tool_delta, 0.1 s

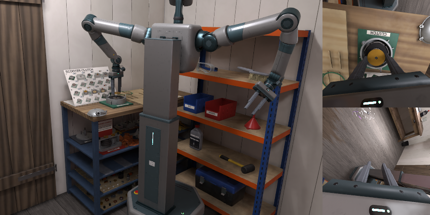R 523 426 1487, -61 71 -35, -78 -60 16, 42. L -343 507 2155, 0 100 0, -53 0 -85, 67. Base. Camera 1470, 1 28 96, 100 -4 0

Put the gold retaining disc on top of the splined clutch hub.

R500500500500500500501 L500500512500500500490 B500500500
